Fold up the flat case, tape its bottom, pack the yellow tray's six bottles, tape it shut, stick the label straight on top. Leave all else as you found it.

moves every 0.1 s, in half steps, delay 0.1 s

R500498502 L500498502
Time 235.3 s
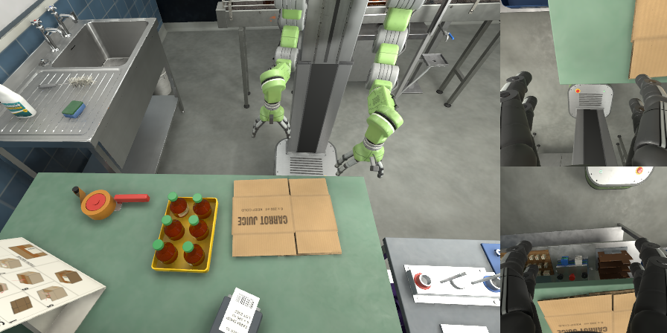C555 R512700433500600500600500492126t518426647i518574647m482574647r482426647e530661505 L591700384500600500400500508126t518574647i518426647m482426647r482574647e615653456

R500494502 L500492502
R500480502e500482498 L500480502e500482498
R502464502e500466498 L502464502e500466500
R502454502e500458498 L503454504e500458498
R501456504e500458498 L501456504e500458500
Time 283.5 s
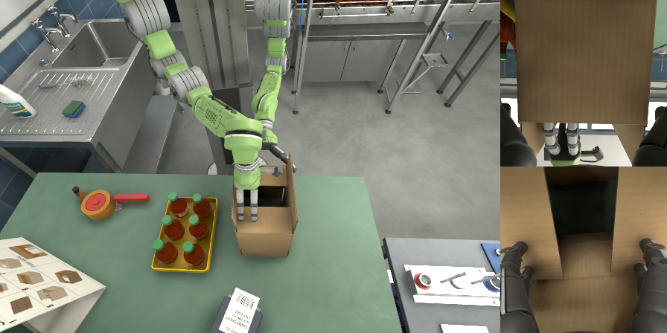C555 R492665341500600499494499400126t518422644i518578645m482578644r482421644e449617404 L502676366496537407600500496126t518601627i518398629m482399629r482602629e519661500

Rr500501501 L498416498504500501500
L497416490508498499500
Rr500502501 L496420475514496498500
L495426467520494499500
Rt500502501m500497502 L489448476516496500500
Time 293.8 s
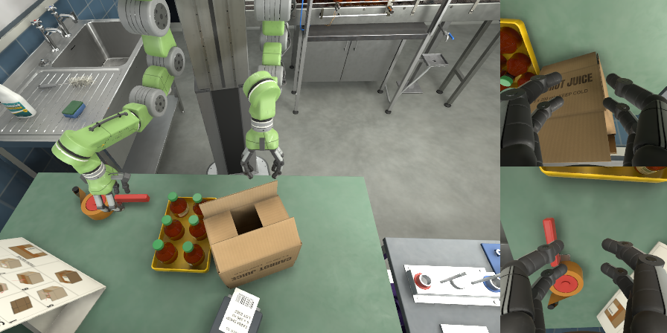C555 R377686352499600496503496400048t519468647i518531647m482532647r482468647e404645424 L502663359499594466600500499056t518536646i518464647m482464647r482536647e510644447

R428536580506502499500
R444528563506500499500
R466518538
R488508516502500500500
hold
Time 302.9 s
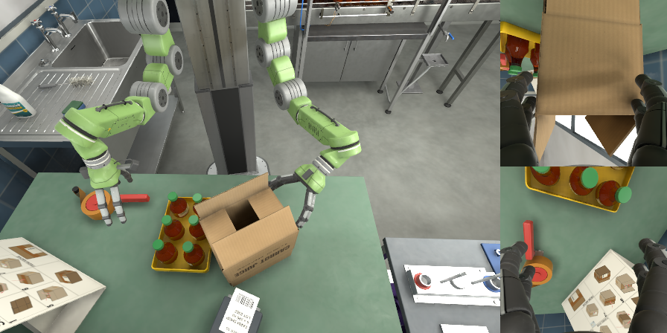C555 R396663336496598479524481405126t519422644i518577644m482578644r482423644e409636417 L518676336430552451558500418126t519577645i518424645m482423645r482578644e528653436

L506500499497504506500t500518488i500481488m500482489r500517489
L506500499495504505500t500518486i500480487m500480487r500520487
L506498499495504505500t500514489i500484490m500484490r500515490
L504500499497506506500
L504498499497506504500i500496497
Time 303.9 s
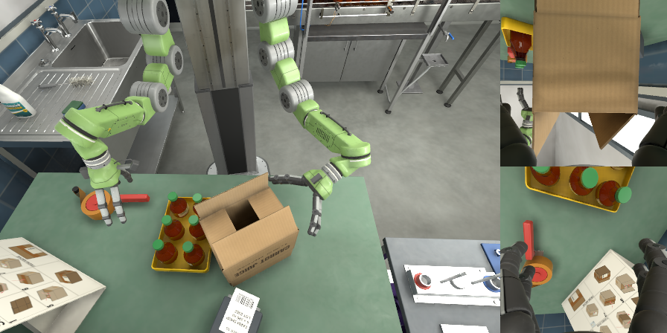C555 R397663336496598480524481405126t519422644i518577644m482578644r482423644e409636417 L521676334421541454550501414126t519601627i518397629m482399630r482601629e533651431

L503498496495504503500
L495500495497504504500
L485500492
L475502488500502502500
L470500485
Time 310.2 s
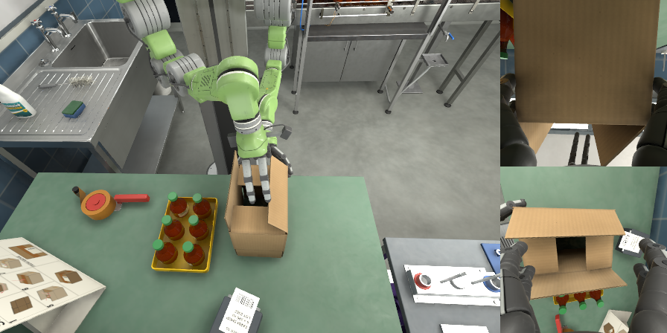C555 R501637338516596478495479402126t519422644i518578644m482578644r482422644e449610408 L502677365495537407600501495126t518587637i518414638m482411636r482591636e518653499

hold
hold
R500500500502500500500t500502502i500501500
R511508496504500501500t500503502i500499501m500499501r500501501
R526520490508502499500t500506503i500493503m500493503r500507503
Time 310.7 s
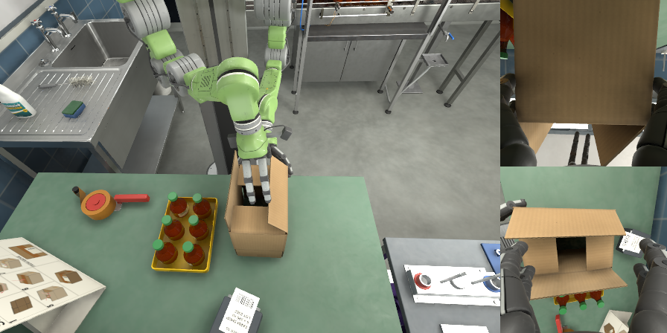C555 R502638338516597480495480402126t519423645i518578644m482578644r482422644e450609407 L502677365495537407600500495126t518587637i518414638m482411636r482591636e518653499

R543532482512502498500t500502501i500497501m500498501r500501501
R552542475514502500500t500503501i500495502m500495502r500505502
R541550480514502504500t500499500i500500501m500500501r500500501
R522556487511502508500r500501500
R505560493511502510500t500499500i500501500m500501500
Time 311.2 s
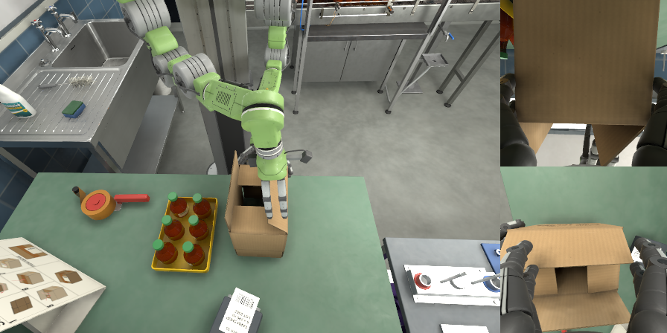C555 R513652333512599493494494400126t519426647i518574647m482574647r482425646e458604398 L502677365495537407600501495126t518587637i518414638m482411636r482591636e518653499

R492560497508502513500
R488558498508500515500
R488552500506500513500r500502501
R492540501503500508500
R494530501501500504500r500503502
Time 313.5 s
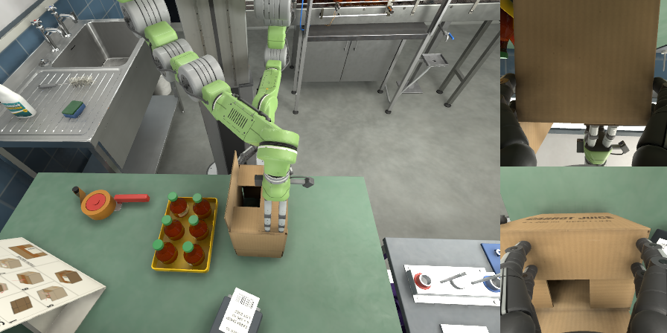C555 R510665332501600500493500400126t518425646i518575646m482575646r482425646e463603393 L502677365495537407600501495126t518588637i518413638m482410636r482592635e518653499

L500504502502498498500t500502499i500498499m500499499r500501499
Rm500497502 Lt500502498i500498498m500499499r500501499
Rt500505502i500497501m500496502r500508503 L498500498500500500500t500503497i500497497m500496498r500504498
Rr500508503 Lt500510492i500487492m500490494r500510494
hold
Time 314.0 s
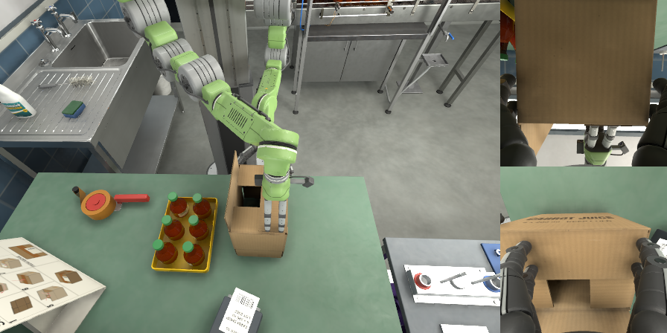C555 R510664332501600500493500400126t518426647i518575647m482575646r482426646e463603393 L502677366495537407600500495126t518591634i518410636m482406634r482595633e518653499

Ri500497501 Lt500508494i500490494
Lm500497498
Rm500495502
Rt501506502
Ri500496501r500509504 Le500508500
L500500498
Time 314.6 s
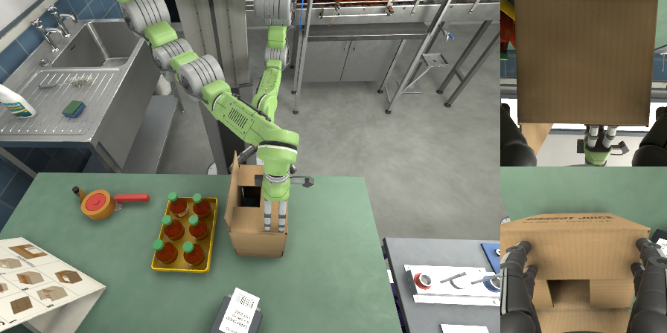C555 R510664332501600500493500400126t518426646i518575646m482575646r482426646e463603393 L502677366495537407600500495126t518601627i518398629m482398629r482602628e518654499

L500500500
hold
Rt500506502r500509503 L500480500
Ri500496502m500494502 L500448500
L498428502
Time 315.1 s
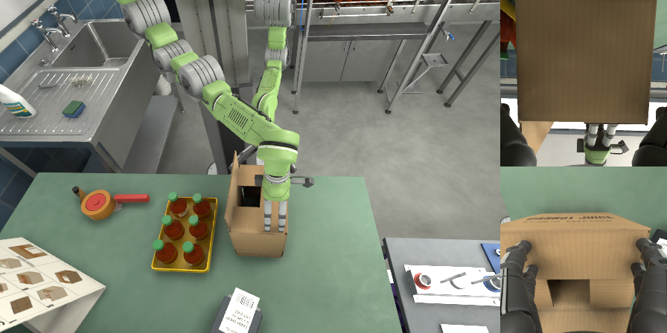C555 R510664332501600500493500400126t519426647i518575646m482575646r482426647e463603393 L502672366495537407600500495126t518601627i518398629m482398629r482602628e518653499

Rr500509503 L496424501
Ri500495502 L480432499502500500500
L454442493504502499500t500499500r500499500
Rm500493502 L435450488506502499500t500494505i500507504m500507504r500493504
L427454487508504499500t500488510i500513508m500513508r500487508
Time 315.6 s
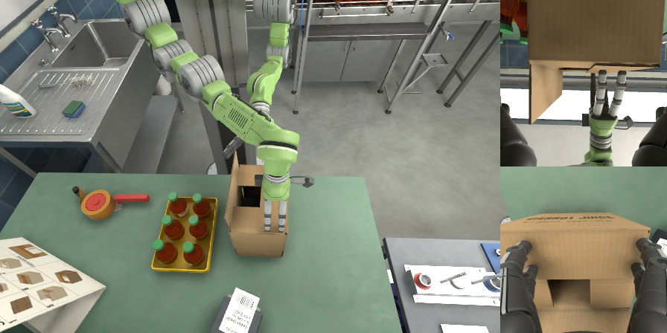C555 R510664332501600500493500400126t519426647i518575646m482575646r482426647e463603393 L495655366495539408600500494126t518600627i518398629m482398629r482601630e521651492

L445462490t500487511i500513508m500513508r500487508
Ri500494502 L473470492500502500500t500489509i500512508m500512508r500488508
L495480493498500502500t500489508i500511508m500511508r500489508
Rr500510503 L501488494t500489507i500512508m500512508r500489507
Rm500493503 L501494494t500489506i500512507m500512507r500488507
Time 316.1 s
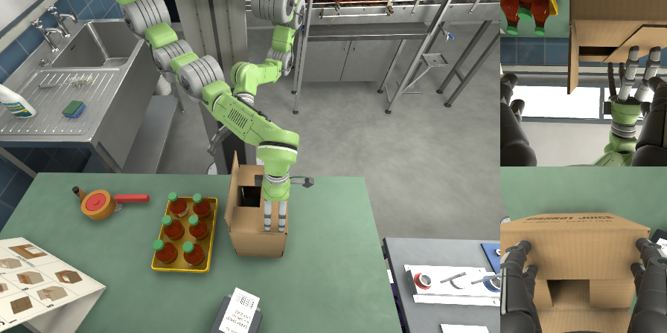C555 R510664332501600500493500400126t519426646i518574646m482574646r482425647e463603393 L486647364494541409600500493126t518583642i518416641m482416641r482583641e520651485

L501496494t500491504i500513505m500513505r500487505
L503498494t500493502i500513503m500512503r500488503
Rr500510503 L503500494t500495501i500511501m500511501r500489501
Ri500494503 Lt500496500i500512500m500512500r500489500
Rt499506503 Lt500495500i500511500m500511500r500490500
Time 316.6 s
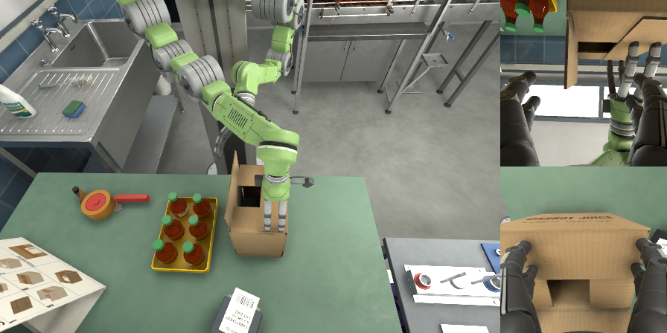C555 R510664332501600500493500400126t519426646i518574646m482574646r482426646e463603393 L487646363494541409600500493119t518570647i518435647m482434647r482565647e520651484

Lt500492500i500511500m500511500r500490500
Lt500490500i500511500m500511500r500489500
Rm500493503 Lt500490500i500511500m500511500r500489500
Lt500491500i500511500m500511500r500489500
Rt500507502 Lt500492500i500511500m500511500r500489500
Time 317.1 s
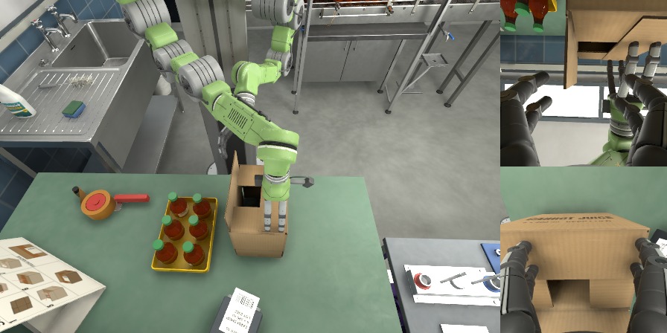C555 R510664332501600500493500400126t518426647i518574647m482574647r482426646e463603393 L487646363494541409600500493090t518557647i518451647m482451647r482549647e520651484

Lt500491500i500511500m500511500r500489500
Rt500507501i500495501 Lt500491500i500505500m500505500r500496500
Lt500490500i500505500m500505500r500495500
Rr500509504 Lt500491500
Lt500491500
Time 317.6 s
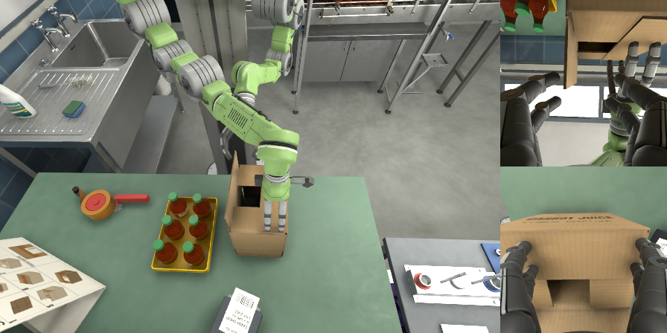C555 R510664332501600500493500400126t518426646i518574646m482574647r482427646e463603393 L487646363494541409600500493065t518543647i518462647m482462647r482539647e520651484

Lt500497499i500508499m500509499r500491499
Ri500495502m500493502r500508503 Lt500498500i500500499m500501500r500499500
Rt500505502 Lt500499500i500499500
Lr500503500
hold
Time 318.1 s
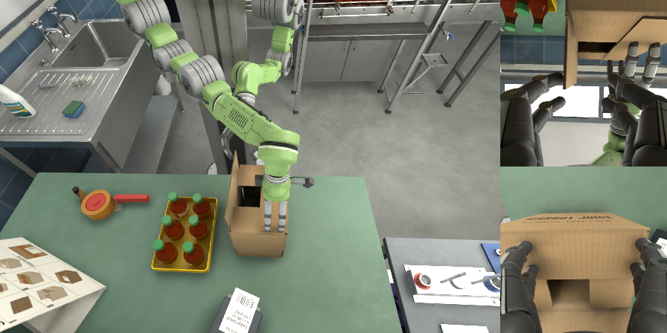C555 R510664332501600500493500400126t518427646i518574646m482574647r482426647e463603393 L487646363494541409600500493056t518537647i518465647m482465647r482535647e520651484

Rt501504502
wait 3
L498500498
Rt500504502
Rm500494502 L500500498
Rt500503501i500496502
hold
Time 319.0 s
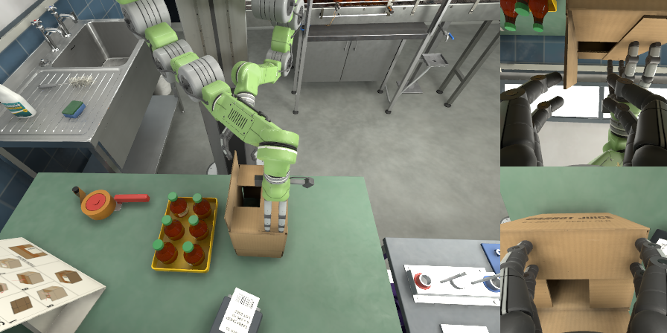C555 R510664332501600500493500400126t518427647i518573647m482573647r482426647e463603392 L487646363494541409600500493056t518536647i518464647m482465647r482536647e520651484

Rr500507502
Ri500496502 L502502498500502500500
Rm500495502 L508504497
Re499514504 L515504496500502500500e495510505
Rt501502502 L517502496
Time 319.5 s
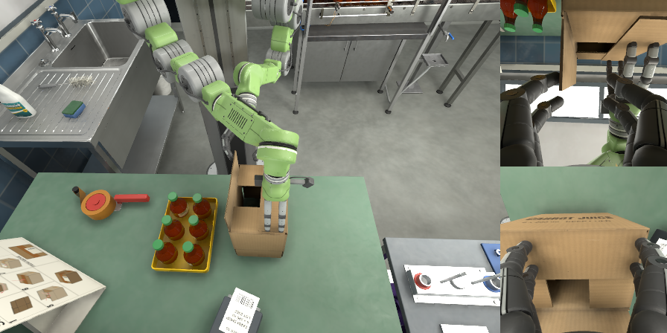C555 R510664332501600500493500400126t518427647i518574647m482574647r482426646e463603393 L489647362492541409600501492057t518536647i518464647m482465647r482536647e519652485

Rt501502501 L519500497
Rm500495503 L521502497
L521504497
L523506497i500505500
Ri500497501m500495502 L525508496i500507499
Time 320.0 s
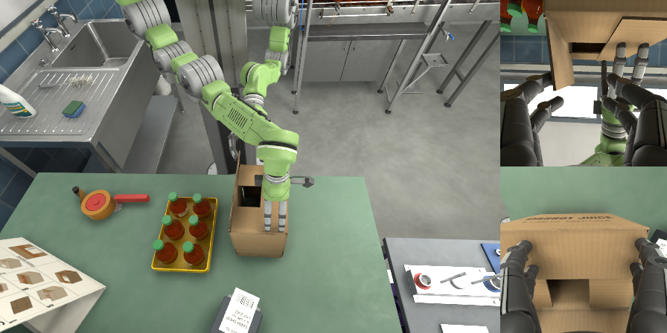C555 R511664332501600500493500400126t519427647i518574647m482574647r482427647e463603393 L494647362492541409600501492063t518536647i518457647m482465647r482536647e518652487

L525514496i500510499
Rt500501500m500495501r500506502 L527520496i500512499
L531526496i500515499
L529532496i500516499
Rr500505503 L521538497i500516499
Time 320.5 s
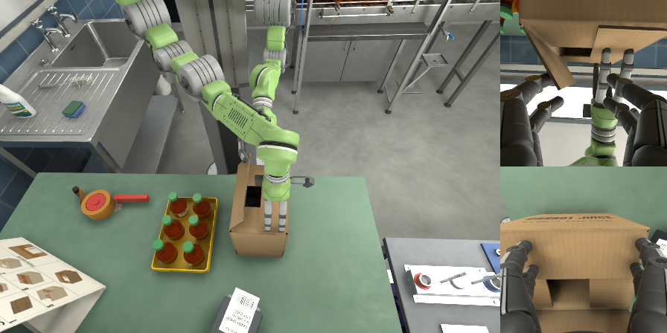C555 R511664332501600500493500400126t519427647i518574647m482574647r482427646e463603393 L500651361492540409600502492060t518536647i518460646m482465647r482536647e516652490

Rt499501501i500497501 L514540498
L510540497i500511499
L506538499
Rr500505502 L502534498i500507499
Rm500496502 L498528500i500505499
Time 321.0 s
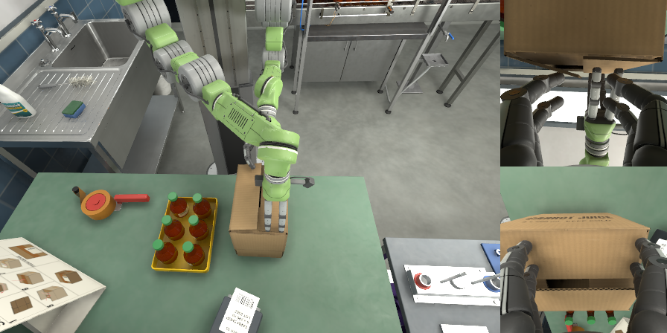C555 R511664332501600500493500400126t518426647i518574647m482574647r482426647e463602392 L503659361492540409600502492052t518536647i518469646m482465647r482536647e515654492

Rt500501500 L496520499i500503500
Rr500505501 L496514499i500502500
Rt500500499 Li500499500
Rm500496501
Li500497501
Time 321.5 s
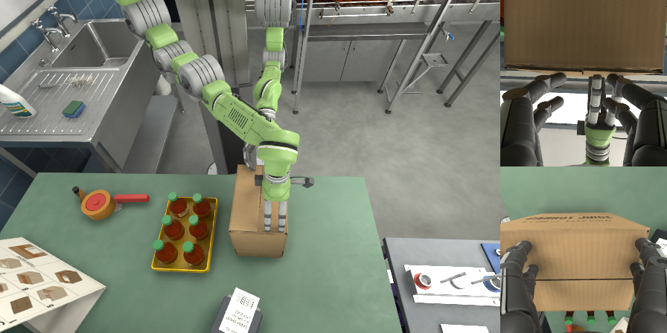C555 R510664332501600500493500400126t518426646i518574647m482574647r482426646e463603393 L502660361492540409600501492050t518536647i518470646m482465647r482536647e515654492

Ri500497500 Li500496501
Rt499500501 Li500495501
L502508502t500500499i500494501
R497516504t499501501 L501508504502500498500i500493501e500506502
R497506504t500502501i500497502 L499508504504500499500i500493501
R492480501494500501500t500497498i500504499m500502499r500499499 L497508504508500497500t501500500i500494501
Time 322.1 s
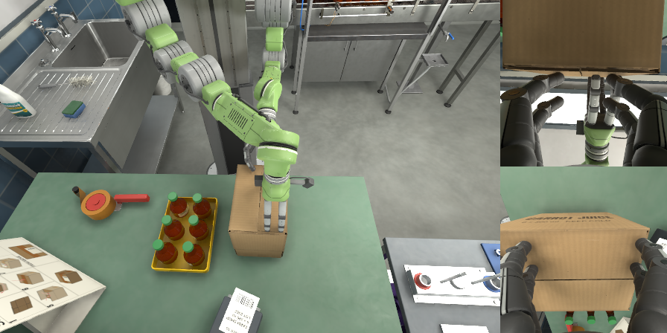C555 R510664332500600500493500400126t518426647i518574646m482574646r482426646e463603393 L503661361492540409600501492053t518536646i518467646m482465647r482536647e515655492

R483444493488502500500t500497498i500499500m500500499r500501500 L498506502510500497500i500494501
R461422490482500499500t500506500i500492500m500494500r500506500 L498508502516500498500i500494501
R438422495480498497500t500514501i500486501m500488500r500511500 L496508499523500497500t501502501i500494500
R419432500480494497500t500515502i500487501m500487501r500512500 L495510495531500496500
R409438501480492497500t500511500i500488500m500488500r500511499 L493510491539500496500
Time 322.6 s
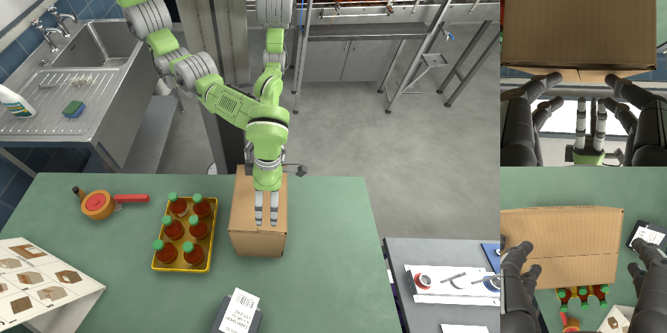C555 R501649330502599487494487401114t518434647i518564647m482565647r482436647e453604400 L503660361493552415600500492054t518535646i518465647m482465647r482536647e514653485

R400458495484492498500t500506500i500489500m500488500r500511500 L495512491543500496500t501502501
R394480491490494499500t500505500i500489500m500489500r500511500 L497512492543500496500
R389508486498496502500t500505500i500488500m500488500r500512500 L497514492543500496500t501502500i500495501
R384534481503498507500t500507500i500488500m500488500r500512500e469510502 L497514492541500496500e491482412
R380550480505500507500t500508500i500488500m500488500r500512500 L499516492541500496500e491480412
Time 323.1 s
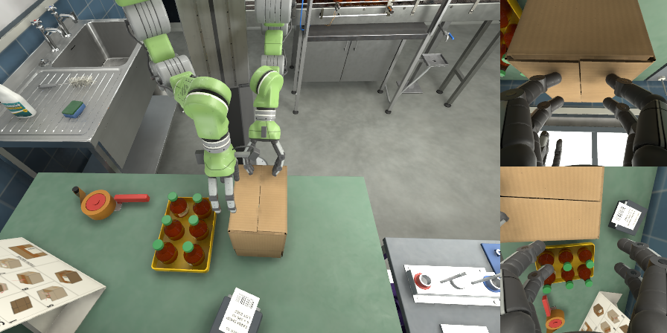C555 R473643327504597477499477403086t518445647i518547647m482548647r482452647e438611406 L502661359495579439600500492056t518536647i518464646m482465647r482536647e512646462

R377554482505500507500t500509500i500488500m500488500r500512500 L499516492543500496500e492472416
R376552488507500507500t500509500i500490500m500490500r500511500 L499516496537500497500t502502501e494474430
R379552497507500507500t500509500i500495500m500495500r500505500 L498514498525500498500e495486453
R380552507505500505500t500509500i500496500m500496500r500504500 L500514500512500498500i500495502
R378550517505500505500t500511500
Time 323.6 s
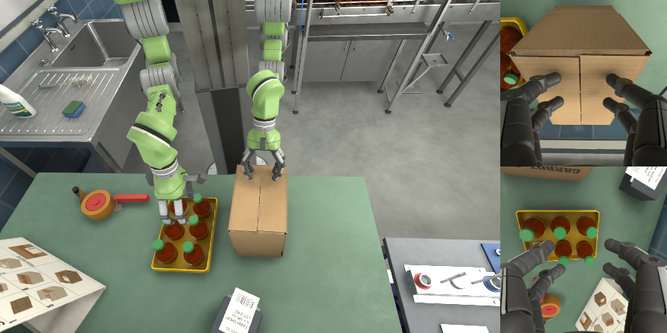C555 R440658324499598483501483402059t518459647i518534647m482534647r482466647e424619408 L502662357497594465600500491056t519536647i518464646m482465647r482536647e511640446

R381548523508500503500t500506499i500488498m500488498r500512498 L499512506502498500500
R383548527508500503500t500501500i500499500m500499500r500501500 Lt500502500
R386550536508500503500t500503500i500498500m500498500r500502500 Lt500502500
R386550544508500503500t500502501i500505501m500505501r500495501 L500514502
R389550553508500501500t500502500 Lt500502500
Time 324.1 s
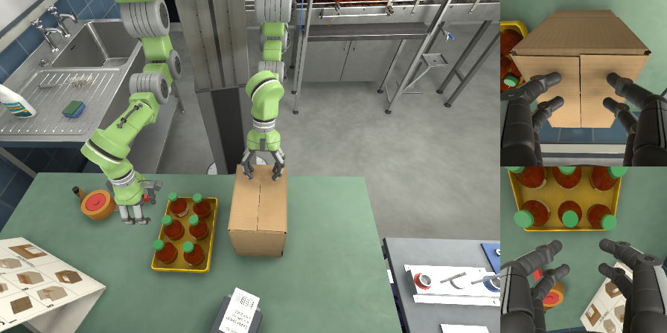C555 R408672331497599489501489401046t518467647i518529647m482529646r482471646e412626415 L502662357497594466600500492057t519536647i518464647m482465647r482536647e511639446

R394546559508500501500
R399546568508500501500m500501500 Lt499501501
R402546575506500499500
R409546582507500497500
R414544589508500497500
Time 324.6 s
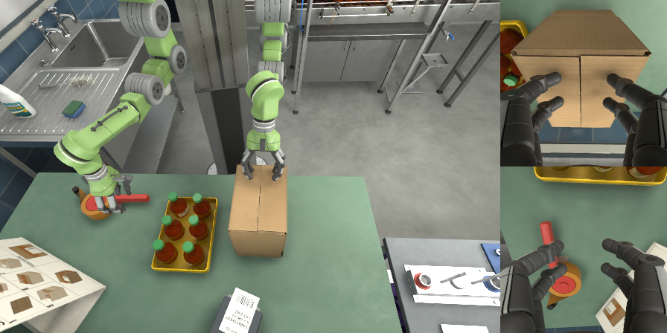C555 R379685349498600495502495400048t518468647i518532647m482532647r482468647e404633426 L502662357497594466600500492057t518537647i518463647m482465647r482536647e511639446

R428538580 Lt500501500
R444528563504500501500
R468516538504500501500
R488506514 Lt501500500i500496500
hold
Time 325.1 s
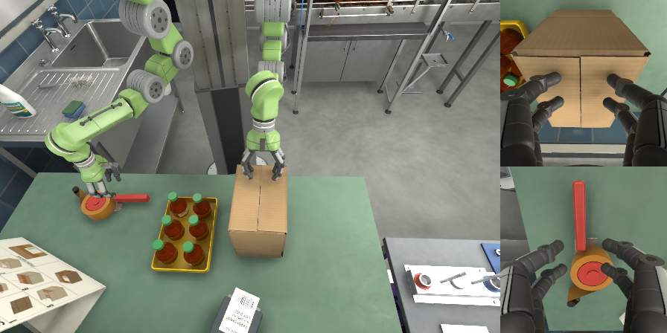C555 R364693365500600499502499400048t518468647i518532647m482532647r482468647e402637432 L502662357497594466600500492057t518537647i518463647m482465647r482536647e511639446

hold
hold
Li500497501
R504498503
R506498503
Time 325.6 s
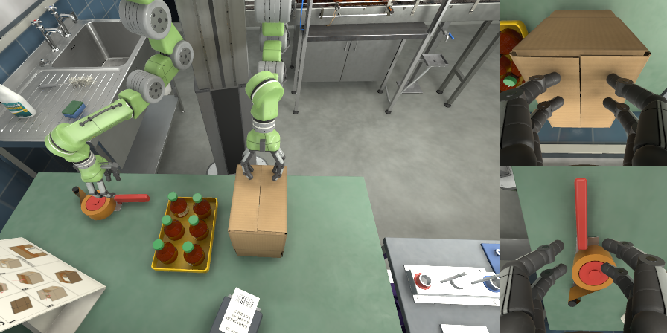C555 R364693365500600500502500400048t518468647i518532647m482532647r482468647e402637432 L502662357497594466600500492058t518536646i518463646m482465647r482536647e511640446

hold
Re494560489 Li500498501
Re494560489
Re494560489 Lt500500501
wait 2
Lt500499500
R502504500 Li500499502
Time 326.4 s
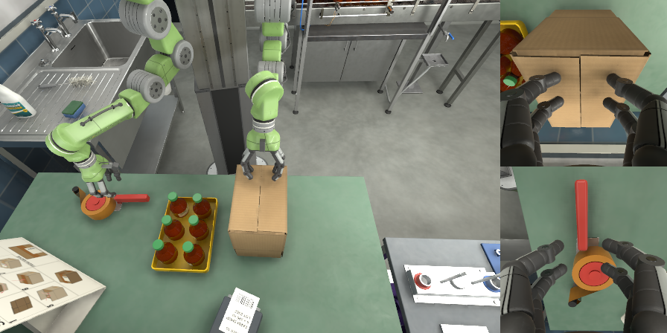C555 R364693366500600500502500400048t518468647i518532647m482532647r482468647e403636432 L502662357497594466600500492057t518536647i518463646m482465647r482536647e511640446

R504518501e500518500 Lt501499500e499504504
R506536503 L500516502
R508552503 Li500499501
R508562501 L502518502
R508562501500498500500
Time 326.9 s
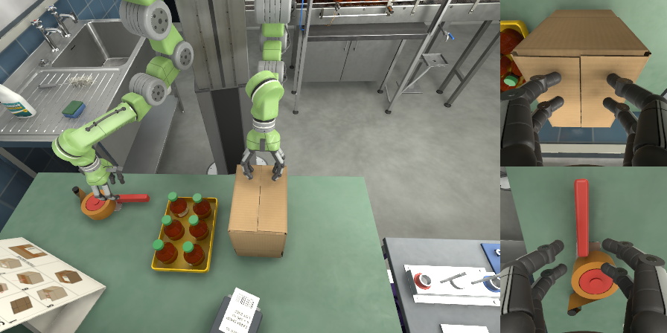C555 R365702366500600500502500400048t518468647i518532647m482532647r482468647e403642433 L502662357497594466600500492057t518537647i518464647m482465647r482536647e511639446

R506554501 L500520502
R504544501 Lt500498500
R504532501
R502522500
R502514500
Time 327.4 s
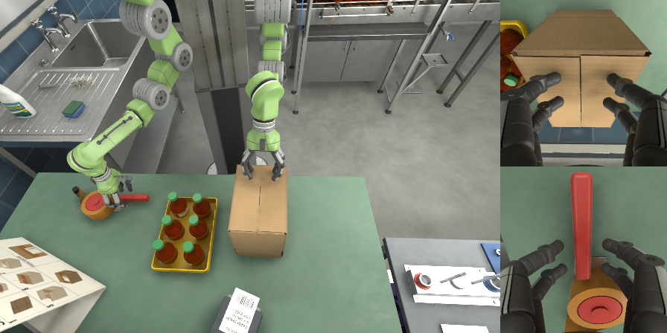C555 R366714366500600500502500400048t518468647i518532647m482532647r482468647e403646433 L502662357497594466600501492057t518537647i518464647m482465647r482536647e511639446

Li500499501
hold
Lt501497499
Rt500505500i500495500m500495500r500505500
R500500500i500494500 Li500500501
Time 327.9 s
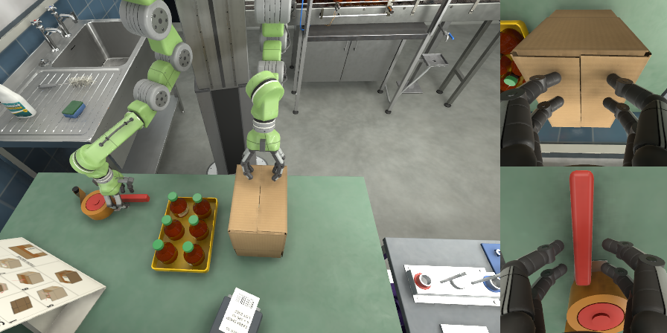C555 R366716366500600500502500400047t518468647i518531647m482531647r482469647e403647433 L502662357497594466600501492057t519536646i518463647m482465647r482536647e511639446

Rt500505500m500495500r500505500
Rt500505500i500494500m500495500r500505500
Rt500505500i500494500m500495500r500505500
Rt500505500i500494500m500495500r500505500 L501518504t500497500
Rt500505500i500494500m500495500r500505500
